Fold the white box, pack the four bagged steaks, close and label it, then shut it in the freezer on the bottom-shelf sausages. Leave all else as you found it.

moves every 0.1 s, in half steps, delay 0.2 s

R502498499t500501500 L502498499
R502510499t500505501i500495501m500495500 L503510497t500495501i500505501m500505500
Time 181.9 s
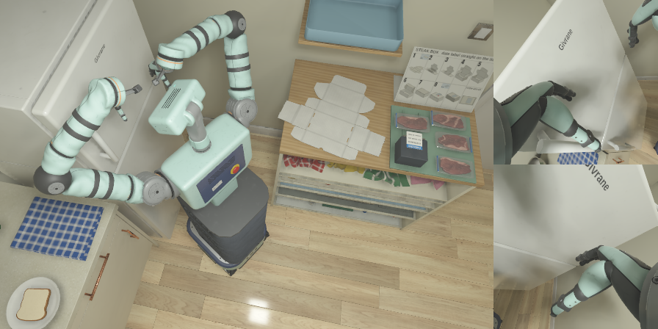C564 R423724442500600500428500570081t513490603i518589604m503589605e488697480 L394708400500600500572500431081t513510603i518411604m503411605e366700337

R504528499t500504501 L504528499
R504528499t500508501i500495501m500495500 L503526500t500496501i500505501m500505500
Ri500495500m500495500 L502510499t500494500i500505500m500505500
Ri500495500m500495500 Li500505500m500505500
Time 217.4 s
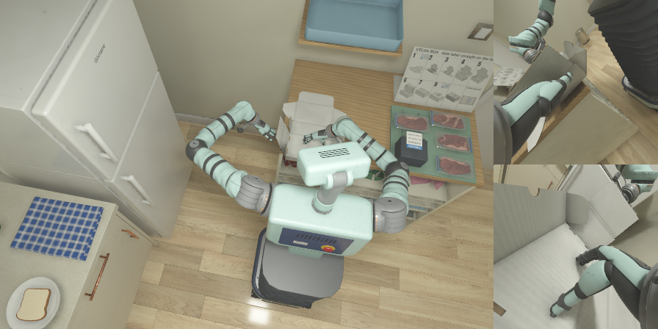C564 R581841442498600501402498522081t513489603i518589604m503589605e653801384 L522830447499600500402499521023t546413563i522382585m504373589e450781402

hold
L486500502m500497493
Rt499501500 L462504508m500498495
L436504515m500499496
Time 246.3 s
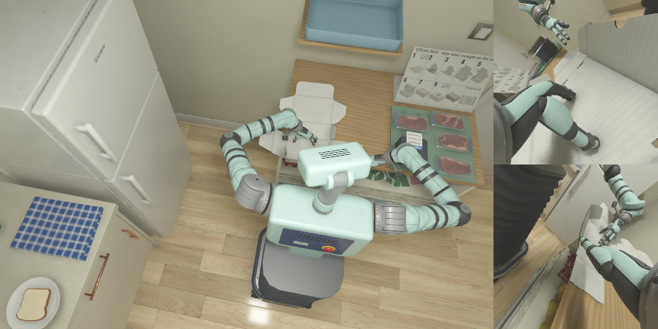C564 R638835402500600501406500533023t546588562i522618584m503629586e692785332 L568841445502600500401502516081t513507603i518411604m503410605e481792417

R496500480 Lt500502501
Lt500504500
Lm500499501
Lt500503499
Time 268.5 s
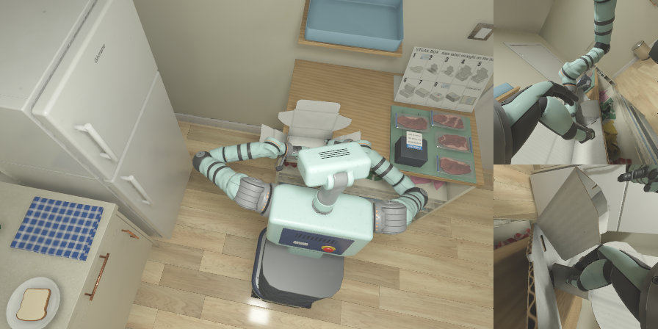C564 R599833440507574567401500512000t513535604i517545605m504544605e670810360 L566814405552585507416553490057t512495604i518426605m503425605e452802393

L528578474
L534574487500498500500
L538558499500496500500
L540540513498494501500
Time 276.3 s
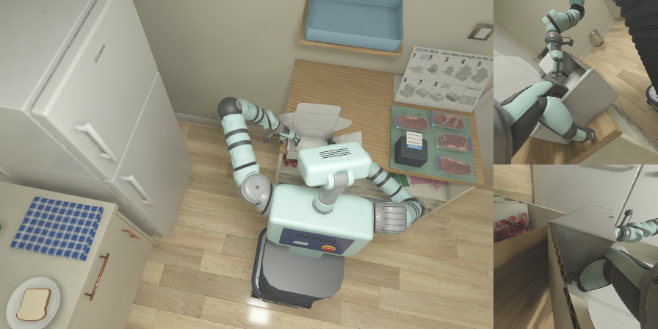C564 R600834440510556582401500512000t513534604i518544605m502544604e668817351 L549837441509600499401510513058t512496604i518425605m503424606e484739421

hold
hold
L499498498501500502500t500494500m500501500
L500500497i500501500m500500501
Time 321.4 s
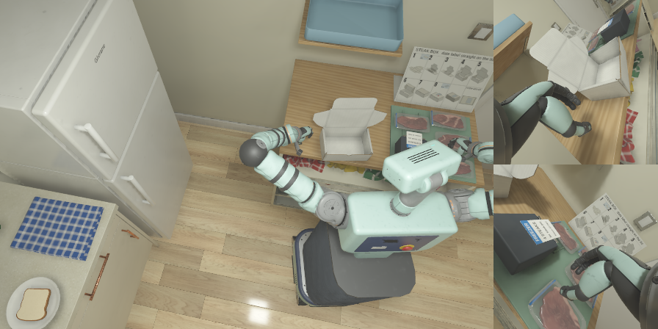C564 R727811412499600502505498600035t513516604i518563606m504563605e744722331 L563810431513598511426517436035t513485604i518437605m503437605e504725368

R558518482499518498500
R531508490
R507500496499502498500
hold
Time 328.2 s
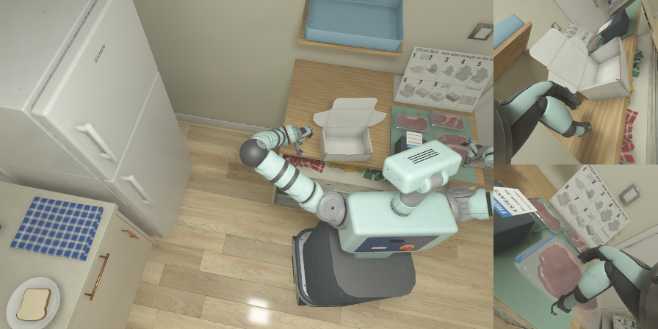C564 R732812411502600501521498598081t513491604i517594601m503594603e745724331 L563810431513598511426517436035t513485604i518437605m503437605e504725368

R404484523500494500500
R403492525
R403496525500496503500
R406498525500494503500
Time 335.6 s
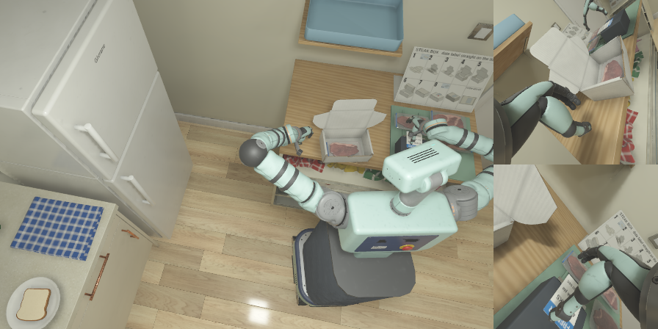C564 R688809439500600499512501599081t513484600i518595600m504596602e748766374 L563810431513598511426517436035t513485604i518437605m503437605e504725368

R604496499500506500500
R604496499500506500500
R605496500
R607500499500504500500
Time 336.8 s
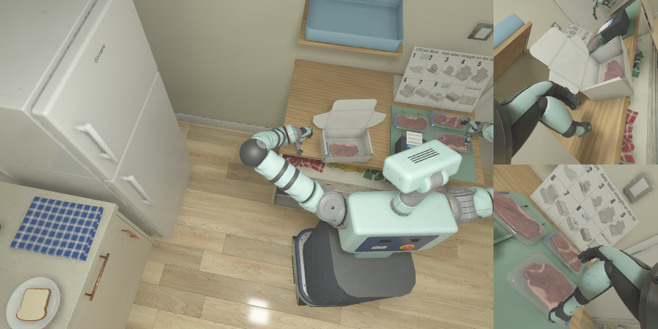C564 R749817440500600499522501598081t513484600i518595600m504596602e755749348 L563810431513598511426517436035t513485604i518437605m503437605e504725368

R497494497
R499498498t500497498i500504498m500503497
R499518498502500499500t500494496i500506496m500506496
R496540498i500505497
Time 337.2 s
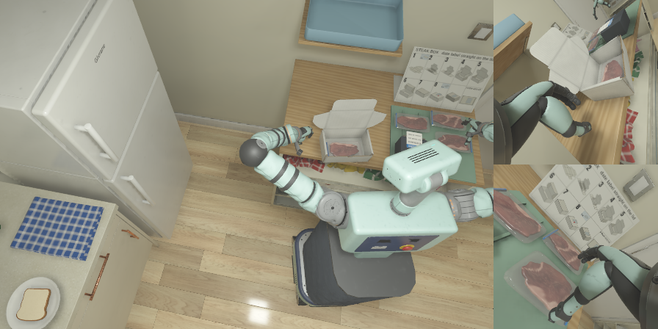C564 R749817440500600500522500598081t513483600i518595600m504596602e755749348 L563810431513598511426517436035t513485604i518437605m503437605e504725368

R496558498503500500500i500503498
R497568500503500500500
R497564500
R497552497502500499500
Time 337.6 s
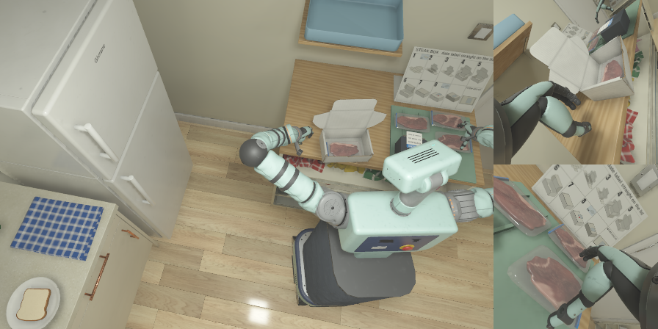C564 R749828441500600501522499598081t513478596i518600597m504601598e755754350 L563810431513598511425517436035t513485604i518437605m503437605e504725368

R497532497
R500518497
R500506497
hold
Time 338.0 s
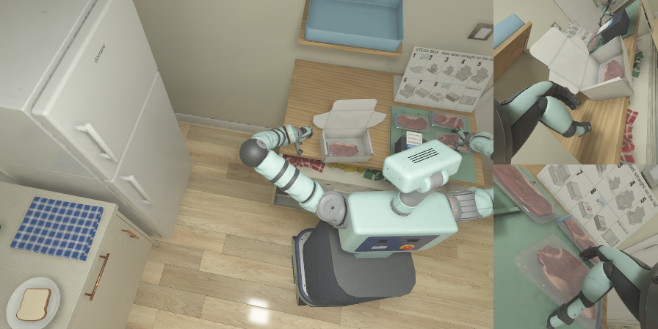C564 R749839441501600501522498598081t513478596i518600597m504602598e756763352 L563810431513598511425517436035t513485604i518437605m503437605e504725368

hold
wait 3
R496496498
hold
hold
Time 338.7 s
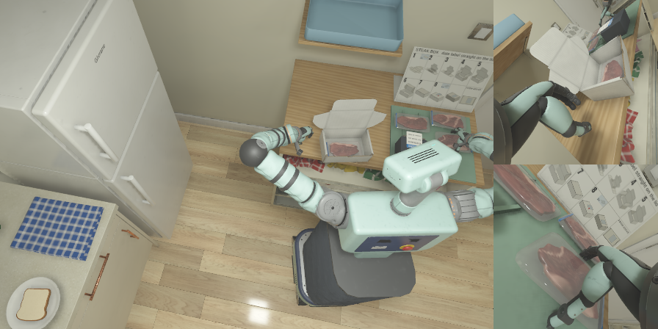C564 R748839441501600501522498598081t513478596i518600597m504602598e756763352 L563810431513598511426517436035t513485604i518437605m503437605e504725368

hold
Rt500504503i500496503m500495503
hold
Rt500504503i500496503m500495503
Ri500494503m500495503
Rt500502501i500499500m500495503
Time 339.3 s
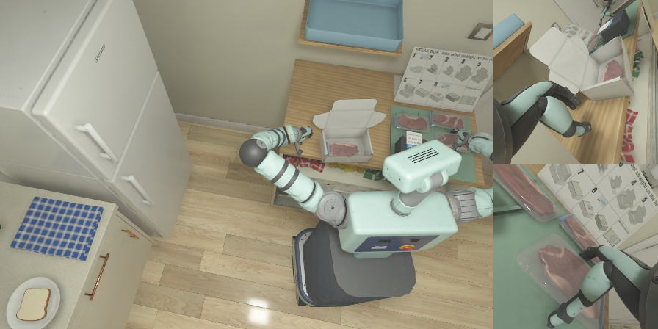C564 R748839441501600502522498598081t513481599i518598599m504598601e756763352 L563810431513598511425517436035t513485604i518437605m503437605e504725368

Rt500502501m500495503
Rt500502501m500495503
Rt500503502m500495502
Rt500503502i500502500m500500499
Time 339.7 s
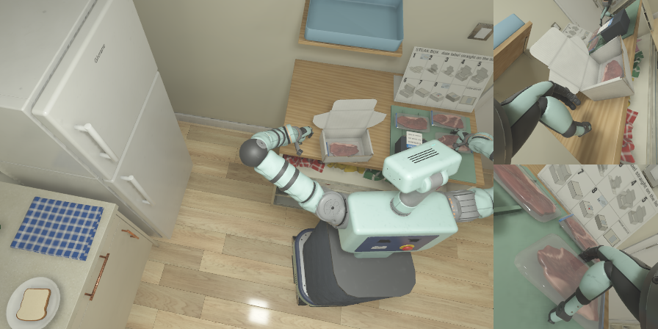C564 R748839441501600502522498598081t513483600i518596600m504593604e756763352 L563810431513598511426517436035t513485604i518437605m503437605e504725368

Rt500504502i500501499m500499500
Rt500510503i500496502m500496501
Rt500519504i500489504m500491502
Rt501525504i500486505m500487502
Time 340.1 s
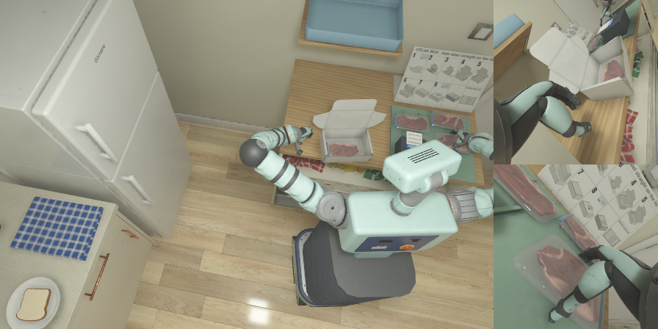C564 R748839441501600501522498598081t512485601i518597599m504592604e756763352 L563810431513598511426517436035t513485604i518437605m503437605e504725368

Rt500522503i500488503m500486501
Ri499488503m500485502
hold
hold
Rt500521503i500490503
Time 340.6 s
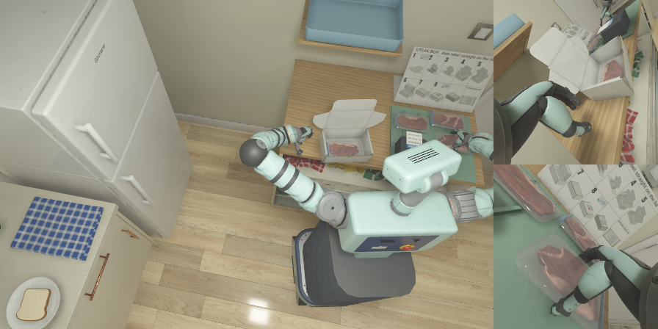C564 R748839441501600502522498598081t513489602i517592601m503591605e756763352 L563810431513598511426517436035t513485604i518437605m503437605e504725368

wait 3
R500498497
hold
hold
R499490498
R499480498
R500460500t498519502i500488503m500484501
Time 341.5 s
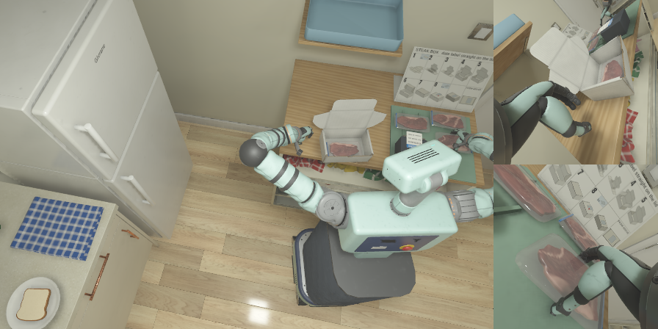C564 R748838440501600502522498598081t513490603i518593601m503592605e756762351 L563810431513598511426517436035t513485604i518437605m503437605e504725368

R502442499
R500428497
R499422498
R493424498t497517502i500486504m501481502
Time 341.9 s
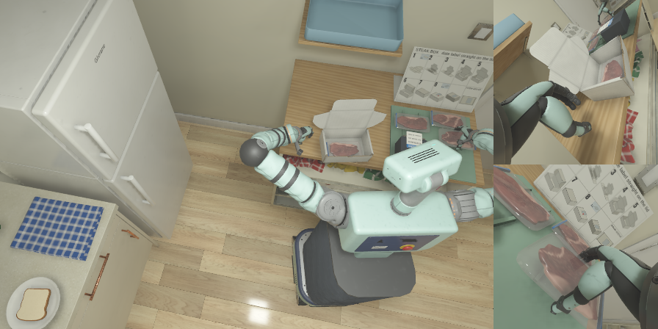C564 R749827441501600502522498598081t514492603i518594600m503593605e755755350 L563810431513598511425517436035t513485604i518437605m503437605e504725368

R480428498
R451444497500498500500
R418462496500494500500
R402470496500494500500
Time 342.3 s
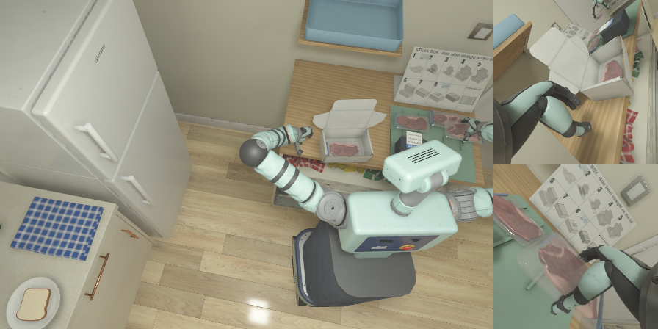C564 R743813441501600502521498598081t513491603i518594600m504593605e754747348 L563810431513598511425517436035t513485604i518437605m503437605e504725368

R398476494498496501500
R398484494498494501500
R398494494500494500500
R398498494500494500500
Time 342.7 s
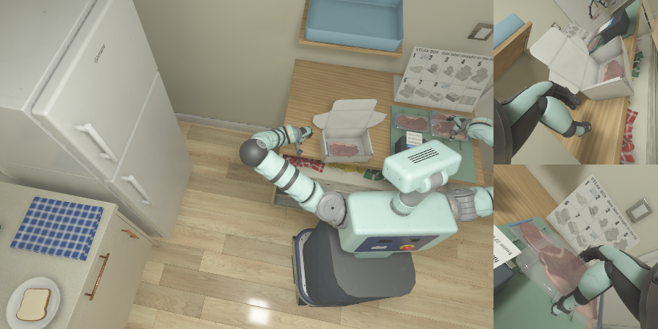C564 R721808439501600501517499599081t512491603i518594601m504593605e754752352 L563810431513598511426517436035t513485604i518437605m503437605e504725368

R397498496498494501500
R397498496500494503500t499517502
R397498496501494502500
R398500494500494500500
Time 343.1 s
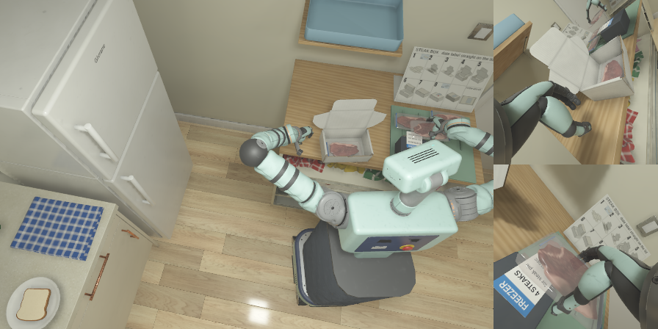C564 R699809439500600501513499599081t512491603i518594601m504593605e752763365 L563810431513598511426517436035t513485604i518437605m503437605e504725368

R398500494498494501500
R397498493498494501500
R397498493500494500500
R395498494500494500500
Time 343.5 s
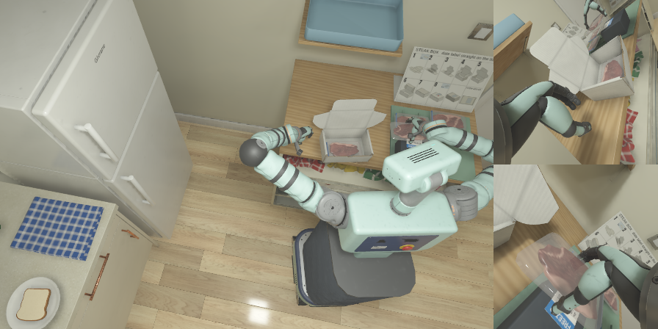C564 R676809437500600501509499600081t512491603i518594601m504593605e742771383 L563810431513598511426517436035t513485604i518437605m503437605e504725368

R394498496t500516502i499486504m499481502
R395500494498496501500
R398498494501494502500
R400498493501494502500
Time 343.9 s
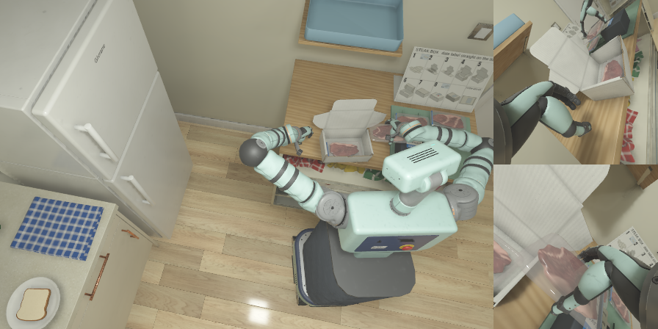C564 R652810437500600500506500600081t513491603i518594601m503593605e724774400 L563810431513598511426517436035t513485604i518437605m503437605e504725368

R400500493500494503500
R400506496498494501500
R402512499500494500500t497516502m501481502e407516529
R418512499501494502500e422520516
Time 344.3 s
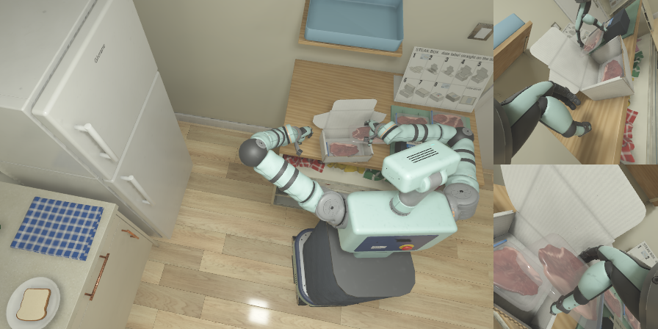C564 R629811436500600500501500600081t514491603i517594601m503592605e704774410 L563810431513598511426517436035t513485604i518437605m503437605e504725368

R439508499e442514509
R470502499e471510503
hold
hold
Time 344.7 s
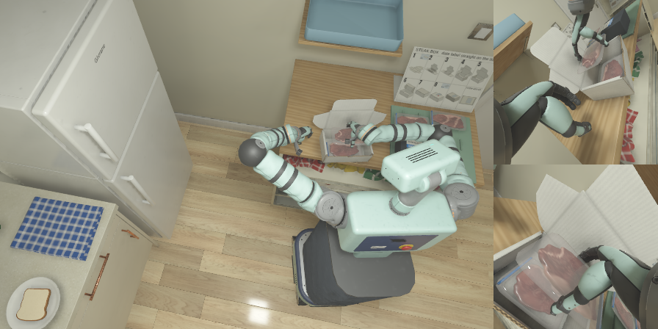C564 R615814436501600500499500600081t513491603i518593601m504592605e690776413 L563810431513598511426517436035t513485604i518437605m503437605e504725368

Rt497515502i500486504
hold
hold
hold
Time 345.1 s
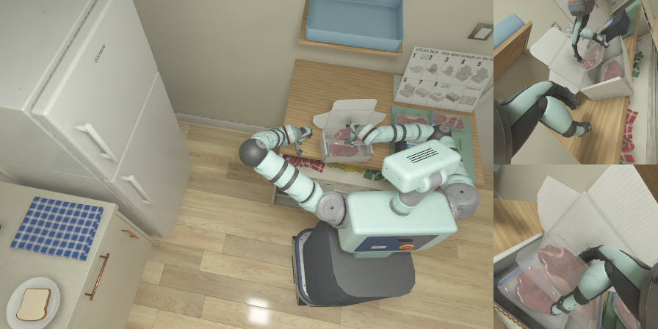C564 R615814436500600500499500600081t513490603i518593601m504592605e690777413 L563810431513598511426517436035t513485604i518437605m503437605e504725368

hold
R504496499
hold
hold
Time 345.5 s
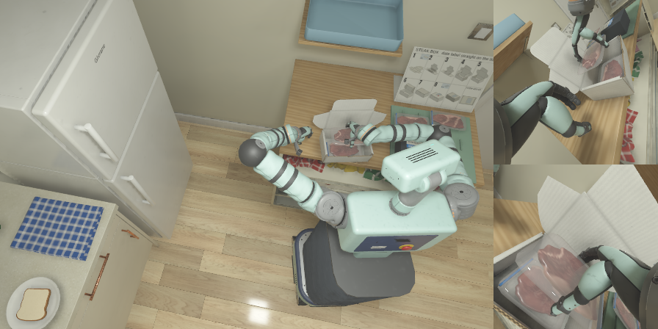C564 R615814436500600500499500600081t513490603i518593601m504592605e691777413 L563810431513598511426517436035t513485604i518437605m503437605e504725368

hold
R502514493
R502534490
R502552490
R504564492
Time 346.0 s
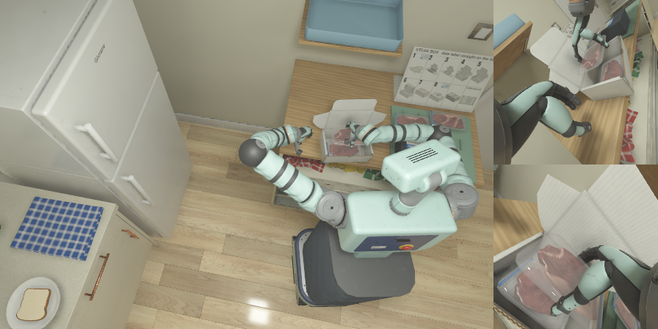C564 R615817435500600500499500600081t513490603i518593601m504592605e691779412 L563810431513598511426517436035t513485604i518437605m503437605e504725368

R503570495
R502564496
R500546497
R502526499
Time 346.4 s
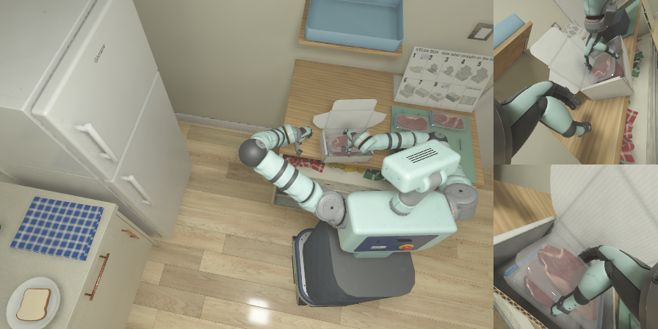C564 R616832434500600500499500600081t513490603i518593601m504592605e691789409 L563810431513598511426517436035t513485604i518437605m503437605e504725368

R503510497
hold
hold
hold
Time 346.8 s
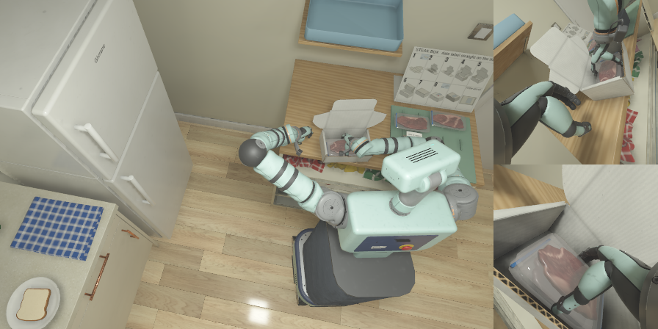C564 R616837434500600500499500600081t513490603i518593601m504592605e691792408 L563810431513598511426517436035t513485604i518437605m503437605e504725368

Rt499508502i500493503m500490502
Rt500501500i500500501m500500501
Rt500499500i500501499m500501499
Rt500499500i500501499m500502499
Rt500499500i500501498m500502498
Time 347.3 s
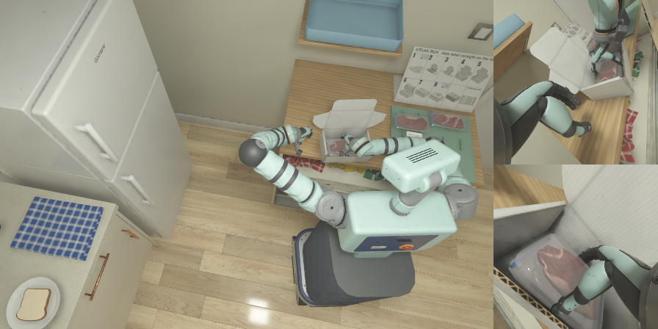C564 R616837434500600500499500600081t513489603i518595601m504593605e691792408 L563810431513598511426517436035t513485604i518437605m503437605e504725368

Rt500499500i500503498m500503498
Rt500494497i500506496m500503497
Ri500505497m500501498
Rt500496498i500503499
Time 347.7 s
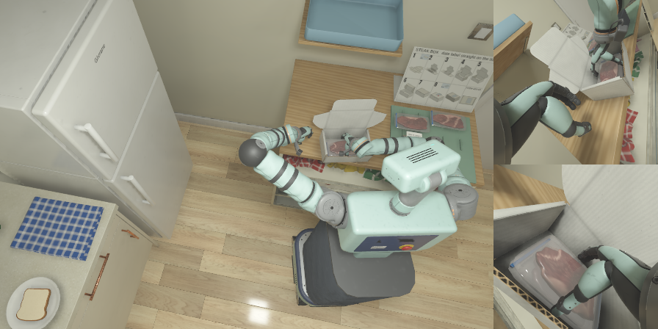C564 R616837434500600500499500600081t513487602i518596599m504596603e691792408 L563810431513598511426517436035t513485604i518437605m503437605e504725368

Rt500500499i500500501
Ri500498502
R500492497i500496503
R502474499i500495503
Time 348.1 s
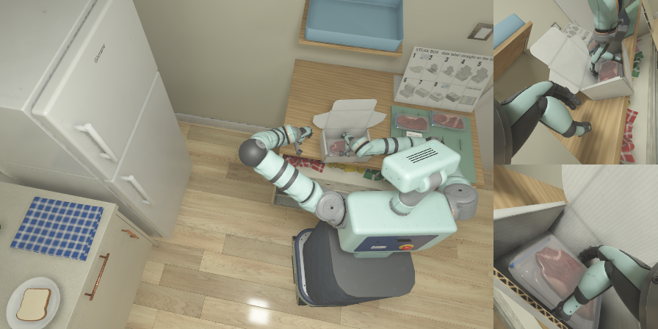C564 R616837434500600500499500600081t513483600i518600598m504596602e691792408 L563810431513598511426517436035t513485604i518437605m503437605e504725368

R502448499
R503426497
R509412498
R527416498
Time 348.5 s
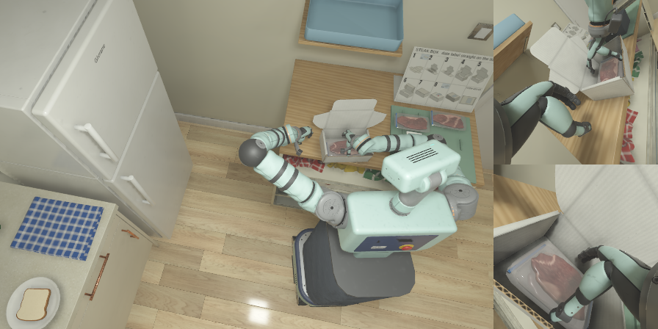C564 R616827435500600500499500600081t513483600i518595601m504596602e691786410 L563810431513598511426517436035t513485604i518437605m503437605e504725368

R558434501499502498500
R584454503499504498500
R596466505500506500500
R600476504500506500500
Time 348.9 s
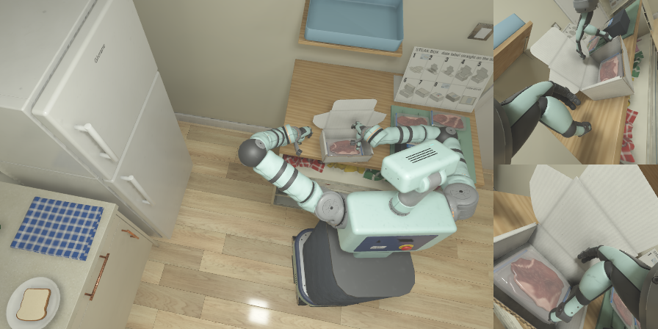C564 R627813435500600500500500600081t513483600i518595601m504596602e702776410 L563810431513598511426518436035t513485604i518437605m503437605e504725368

R602486503499504498500
R603492504499504498500e587502448
R603494504499506498500e584504442
R605494503499506498500
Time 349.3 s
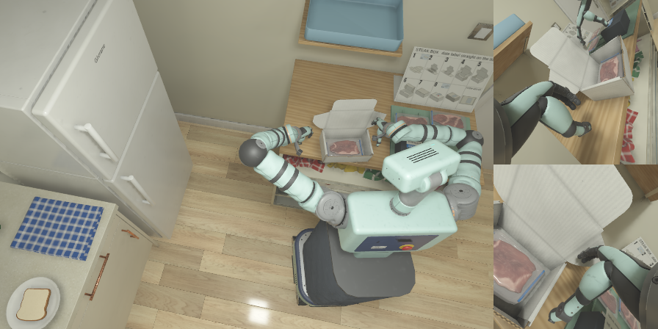C564 R649809437500600500503500600081t513483600i518595601m504596602e722774401 L563810431513598511426517436035t513485604i518437605m503437605e504725368

R606494504500506500500
R604494509500506500500
R601498511500506497500
R598502519500506497500
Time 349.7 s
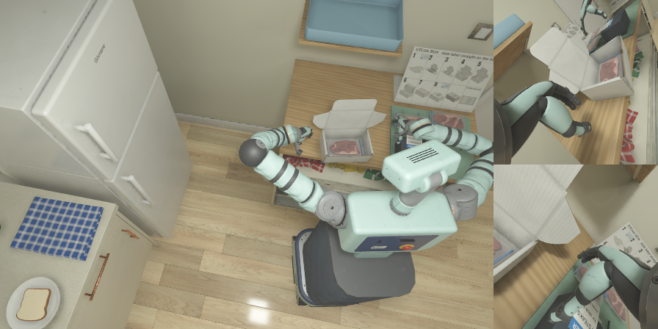C564 R672809439499600500508500600081t513483600i518595601m504596602e739772386 L563810431513598511426517436035t513485604i518437605m503437605e504725368

R595504532500506500500
R595508538500506500500
R595508538
R594508536502504499500
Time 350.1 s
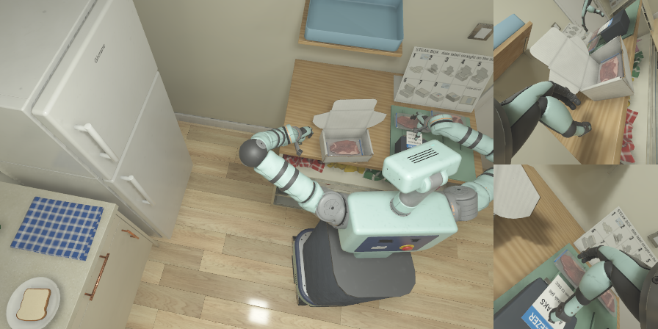C564 R694810446500600499512501599081t513483600i518595601m504596602e748769374 L563810431513598511426517436035t513485604i518437605m503437605e504725368

R592508537502506499500
R593508539500506500500
R593510539500506500500
R593508539503506500500
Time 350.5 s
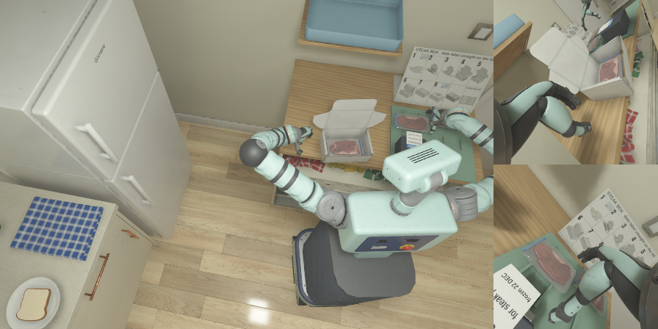C564 R715812455500600499515501599081t513483600i518595601m504596602e750768369 L563810431513598511426517436035t513485604i518437605m503437605e504725368

R596508539502506499500
R595510538502506499500
R593510539502506499500
R582508535502506499500
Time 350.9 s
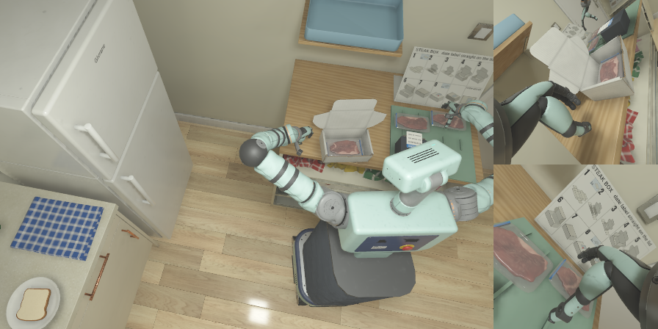C564 R736815465499600499519501598081t513483600i518595601m504596602e750770370 L563810431513598511426517436035t513485604i518437605m503437605e504725368

R565504527
R540502516502502499500
R515500506
hold
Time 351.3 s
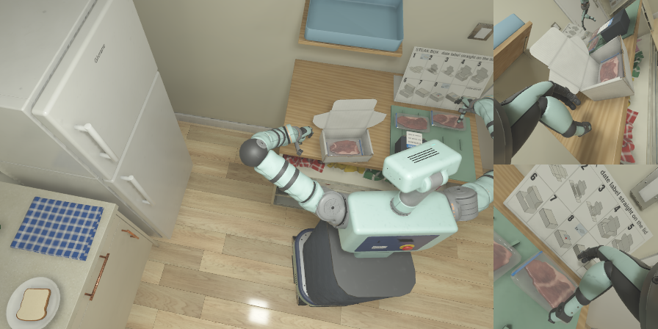C564 R751817471499600500522500598081t513483600i518595601m504596602e747773374 L563810431513598511425517436035t513485604i518437605m503437605e504725368

R496496498
hold
hold
hold
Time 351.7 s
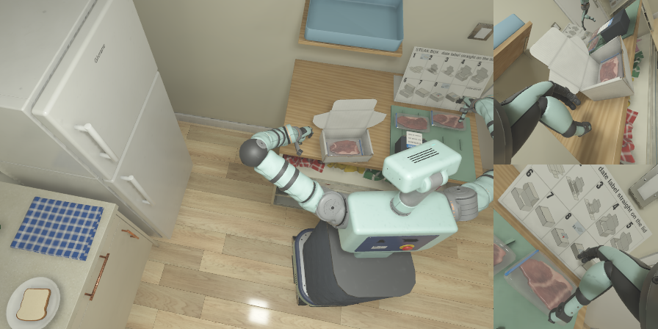C564 R751817471500600500522500597081t513483600i518595601m504596602e747773375 L563810431513598511426517436035t513485604i518437605m503437605e504725368

R496496498
R496494498
hold
hold
hold
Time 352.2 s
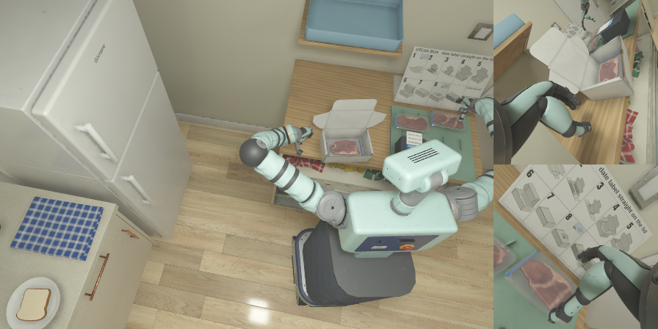C564 R751817472500600500522500598081t513483600i518595601m504596602e747773375 L563810431513598511426517436035t513485604i518437605m503437605e504725368

R497520500t500495497i500507495m500506495
R496546501t499493496
R497562503i500506496m500506496
R498568501499502498500t500496498
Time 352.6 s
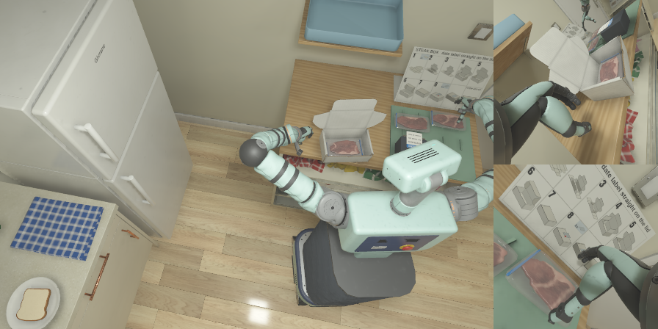C564 R751822472500600500522500597081t513480598i518599598m504600598e746776375 L563810431513598511426517436035t513485604i518437605m503437605e504725368

R497560500
R497548497
R499532496
R499518498
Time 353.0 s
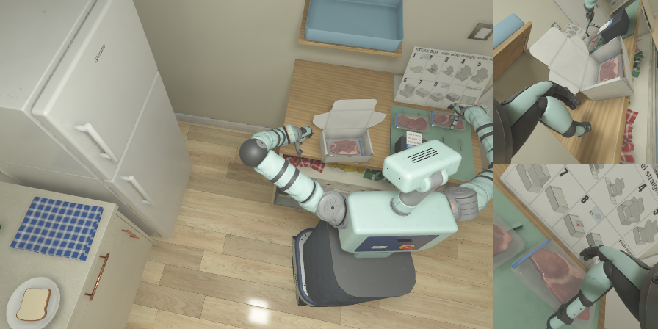C564 R750836472500600499523501597081t512476596i518602596m504603597e744782377 L563810431513598511425517436035t513485604i518437605m503437605e504725368

R499506498
hold
R500496497
hold
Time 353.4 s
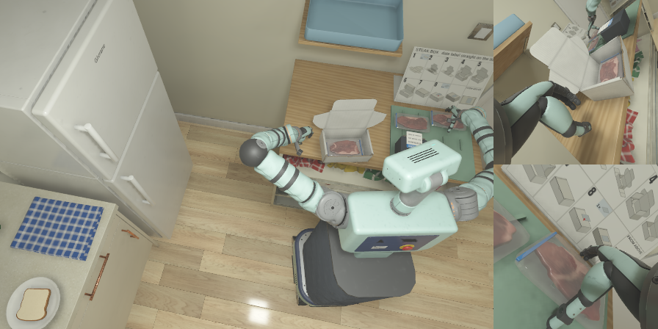C564 R751839472500600499523501597081t512476596i518602596m504603597e743784377 L563810431513598511426517436035t513485604i518437605m503437605e504725368

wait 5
Rt500505503i500496503m500495504
hold
Ri500496503m500495503
Ri500495503m500494503
Ri500495503m500494503
Rt500502501i500495503
